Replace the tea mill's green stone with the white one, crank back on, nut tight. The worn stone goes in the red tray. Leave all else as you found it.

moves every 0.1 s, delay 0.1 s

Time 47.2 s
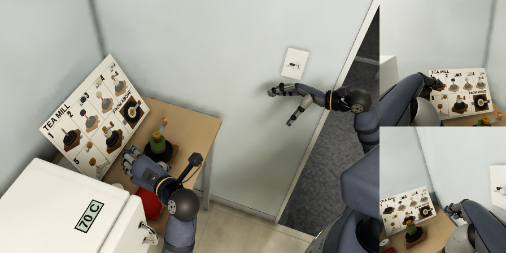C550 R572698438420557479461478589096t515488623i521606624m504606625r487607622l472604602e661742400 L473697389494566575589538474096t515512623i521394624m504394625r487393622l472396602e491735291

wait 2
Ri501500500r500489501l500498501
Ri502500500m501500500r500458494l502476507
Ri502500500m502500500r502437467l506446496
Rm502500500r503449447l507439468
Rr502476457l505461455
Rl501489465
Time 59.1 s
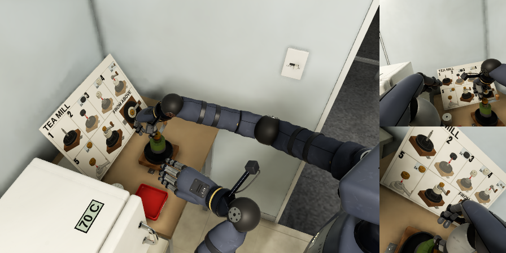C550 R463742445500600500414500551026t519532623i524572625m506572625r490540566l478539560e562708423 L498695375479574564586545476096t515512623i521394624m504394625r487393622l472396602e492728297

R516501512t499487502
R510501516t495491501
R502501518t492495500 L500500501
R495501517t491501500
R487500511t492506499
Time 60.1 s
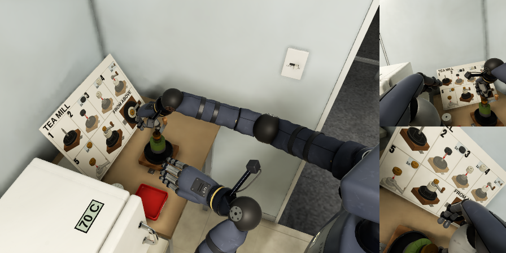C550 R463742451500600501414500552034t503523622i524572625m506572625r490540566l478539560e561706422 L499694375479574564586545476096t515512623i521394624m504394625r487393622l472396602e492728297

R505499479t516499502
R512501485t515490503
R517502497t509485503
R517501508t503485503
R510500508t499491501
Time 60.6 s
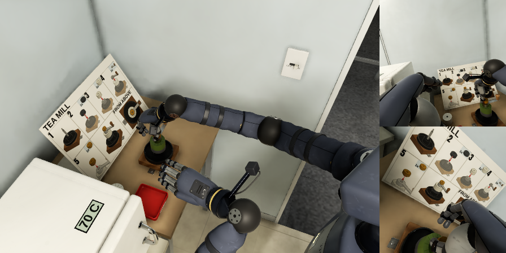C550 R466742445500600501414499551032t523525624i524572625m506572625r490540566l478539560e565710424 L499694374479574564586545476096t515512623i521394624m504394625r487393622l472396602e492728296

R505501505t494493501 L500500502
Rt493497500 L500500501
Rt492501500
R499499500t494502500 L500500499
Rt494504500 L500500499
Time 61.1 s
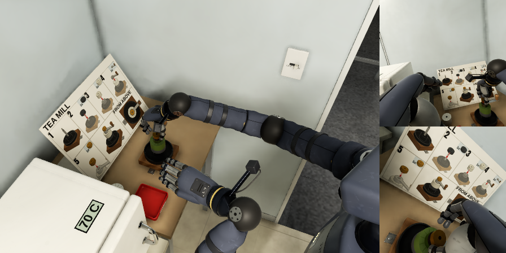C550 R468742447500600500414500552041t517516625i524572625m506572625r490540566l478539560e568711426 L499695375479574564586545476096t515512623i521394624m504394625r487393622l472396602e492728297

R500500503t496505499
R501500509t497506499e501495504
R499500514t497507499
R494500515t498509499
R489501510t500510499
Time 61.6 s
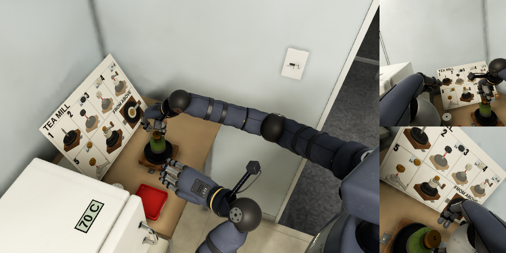C550 R468742451500600500414500552042t512516625i524572625m506572625r490540566l478539560e567710426 L499694375479574564586545476096t515512623i521394624m504394625r487393622l472396602e492728297

R486501503t502508499
R486501495t503505499
R487500490t505504500
R491500486t508502500
R496500483t509498501
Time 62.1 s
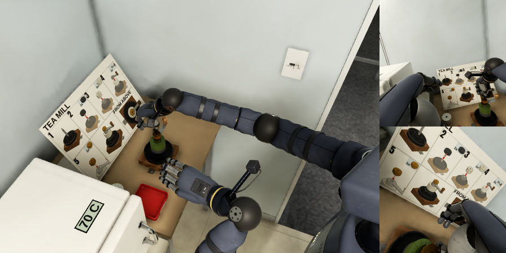C550 R462742451500600500414500552029t509528623i524572625m506572625r490540566l478539560e561706423 L499695375479574564586545476096t515512623i521394624m504394625r487393622l472396602e492728297

R503500483t510494502
R510501486t508489503
R515502493t504487503
R517502500t500487502
R514501506t497489501
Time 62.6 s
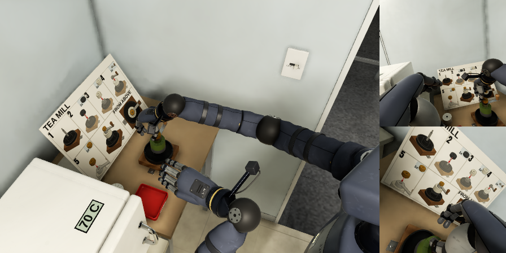C550 R465741445500600500414500551033t522524624i524572625m506572625r490540566l478539560e564709424 L499695374479574564586545476096t515512623i521394624m504394625r487393622l472396602e492728296

R510500511t494494500
R505501514t493498500
R500502515t492502500
R494502514t492506499
R489502510t494510499
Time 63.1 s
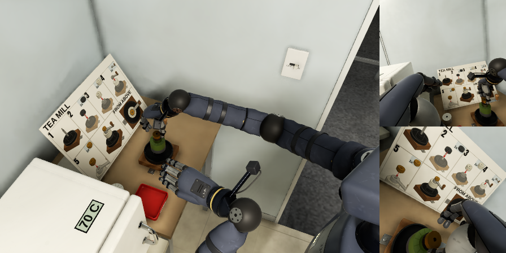C550 R468742450500600500414500552047t516510625i524572625m506572625r490540566l478539560e567710426 L499694375479574564586545476096t515512623i521394624m504394625r487393622l472396602e492728297

R486501503t497512499
R485500495t501512499
R488499489t505511499
R491499484t509509500
R496499481t512504501
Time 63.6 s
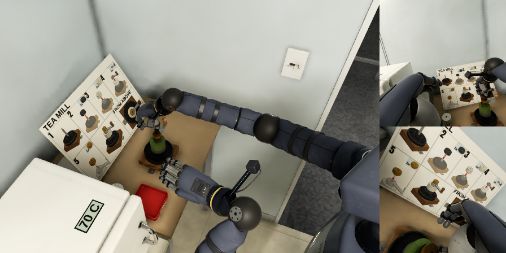C550 R463742452500600500414500552031t505526622i524572625m506572625r490540566l478539560e561706423 L499695375479574564586545476096t515512623i521394624m504394625r487393622l472396602e492728297

R503500480t513497502
R511502486t511490502
R516502496t506488502
R516501504t501488502
R513500509t497492501
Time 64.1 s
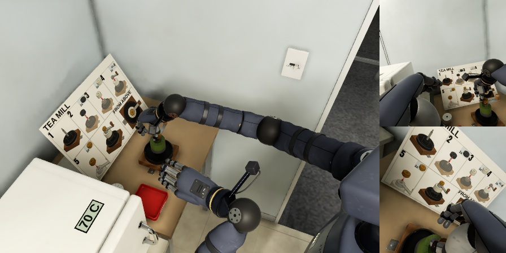C550 R465741445500600500414499551032t523525624i524572625m506572625r490540566l478539560e564710424 L499695374479574564586545476096t515512623i521394624m504394625r487393622l472396602e492728296

R509501513t493494501
R504501516t490498500
R498501516t489502500
R491501513t491507499
R486501505t496508499
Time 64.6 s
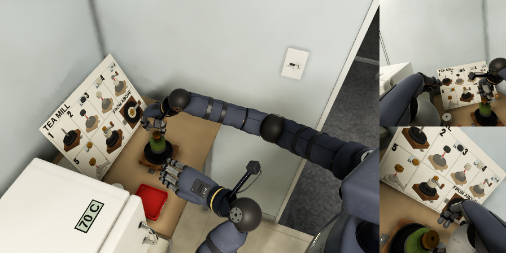C550 R468742452500600500414500552042t513515625i524572625m506572625r490540566l478539560e567710426 L499694375479574564586545476096t515512623i521394624m504394625r487393622l472396602e492728297

R485500498t499507499
R487500492t502505500
R491499488t506504500
R494500484t509501501
R499500481t511496501e503504501
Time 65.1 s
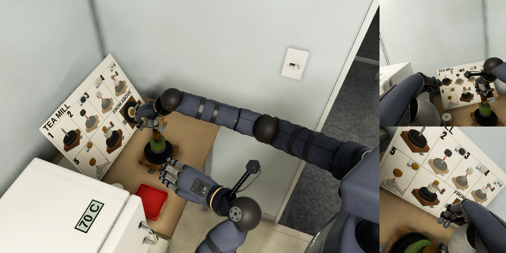C550 R462741451500600500414500552028t507529622i524572625m506572625r490540566l478539560e561706422 L499695375479574564586545476096t515512623i521394624m504394625r487393622l472396602e492728297

R507501483t511491502e509506506
R515502491t507487502
R516500500t502490502
R515500506t499493501
R510500509t496496500
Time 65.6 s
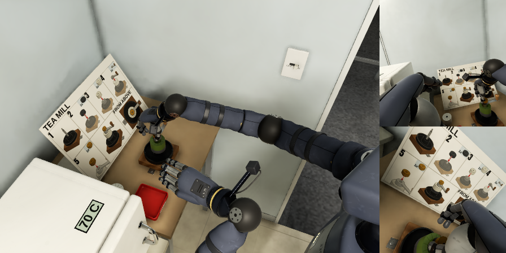C550 R466741445500600500414500552039t521519625i524572625m506572625r490540566l478539560e565709425 L499694375479574564586545476096t515512623i521394624m504394625r487393622l472396602e492728297

R506500512t495500500
R505500507t495503500
R507499494t496506500
R507499486t497506499
Rt499504499
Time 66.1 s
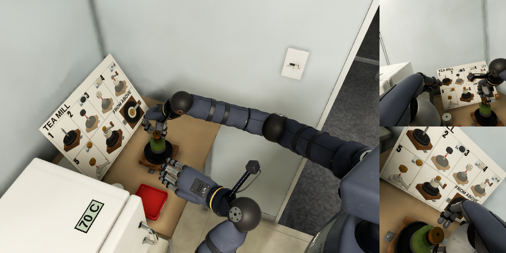C550 R470741447500600500414500552039t515518625i524572625m506572625r490540566l478539560e569711427 L499695375479574564586545476096t515512623i521394624m504394625r487393622l472396602e492728297

Rt500502500
Rt501501500
hold
Rt501508500i500493500m500491500
Rt500512500i500489500m500489500
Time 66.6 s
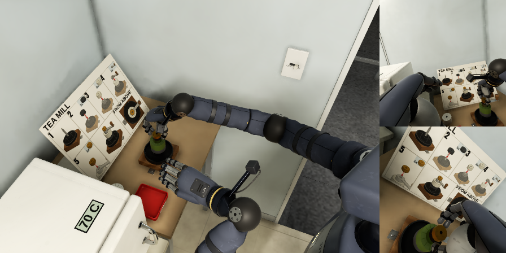C550 R471741446500600500414500552036t515521624i524572625m506572625r490540566l478539560e570712427 L499695375479574564586545476096t515512623i521394624m504394625r487393622l472396602e492728297

Rt500505500i500495501m500496500
Rt500505499i499499500m500499499r500500499l501500499
Rt501512496i499497498m500495497r500500497l501500497
Rt502518494i499493497m499492496
R500500500500494500500r500500497l501500497
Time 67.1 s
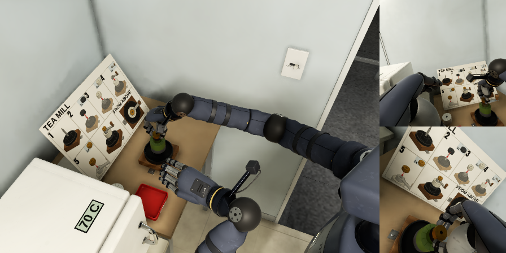C550 R471741445500600500414500552023t515528624i524566625m506566625r490540564l479539558e570712427 L499695375479574564586545476096t515512623i521394624m504394625r487393622l472396602e492728297

R500499500500483500500t501518495i499492498m500491497r500500497l501500497
R500499500500475500500m500491497r500500497
R500499500500472500500t501517495r500500497l500500498
R500497500500478501500r500500497l500500498
R500496500500489501500
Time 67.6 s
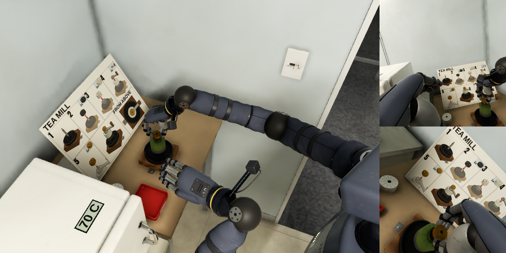C550 R471741445500600500402500518022t515529624i524566625m506566625r491540560l479539554e571710429 L499695375479574564586545476096t515512623i521394624m504394625r487393622l472396602e492728297

R500496500r500501498l500501498
hold
hold
Rr499501499l500501499
hold
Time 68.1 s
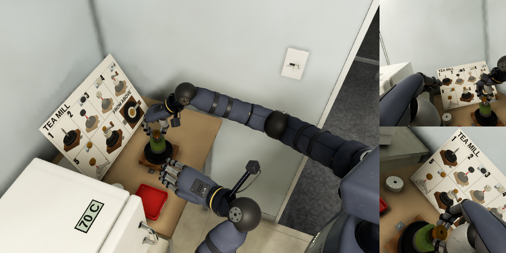C550 R471740445500600500401500513022t515529624i524565625m506565625r490541557l479541551e571710429 L499695375479574564586545476096t515512623i521394624m504394625r487393622l472396602e492728297

hold
Rr500501499l500501499
R501499499
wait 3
R500490500
R503481501
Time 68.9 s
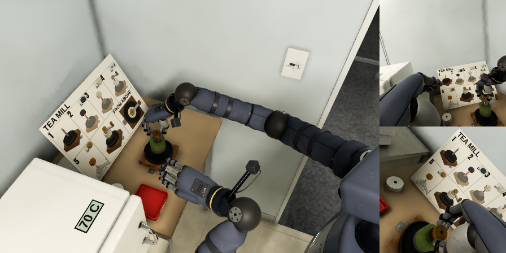C550 R471740445500600500401500513022t515529624i524565625m506565625r490542556l478542551e571710429 L499695375479574564586545476096t515512623i521394624m504394625r487393622l472396602e492728297

R520480506500503500500
R539486512499507499500
R551492515499510499500
R554497516500511500500
R552508518500512500500e551507515
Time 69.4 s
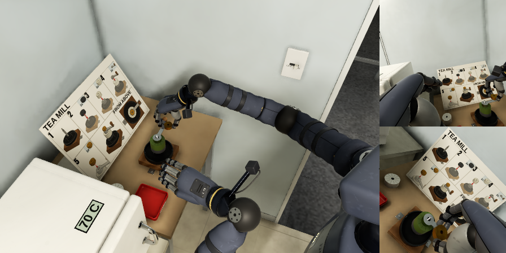C550 R484732449500600500402500521022t515529624i524566625m506565625r490542556l478542551e583710435 L499695375479574564586545476096t515512623i521394624m504394625r487393622l472396602e492728297

R545520518499514499500
R530536517499514499500
R514548515500513499500
R501554513500512499500
R494554510500511500500
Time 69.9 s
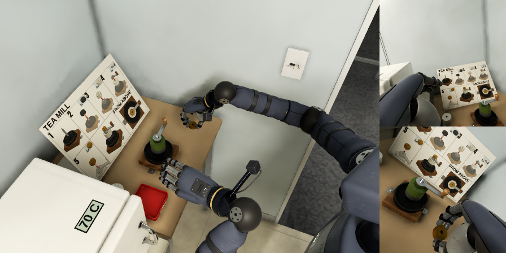C550 R504746459500600500410500544022t515529624i524566625m506565625r490542556l478542551e603716439 L499694375479574564586545476096t515512623i521394624m504394625r487393622l472396602e492728297

R493550507500509500500
R495543505500506500500
R497533503501503500500
R499523501
R500512499t500517495r500501499
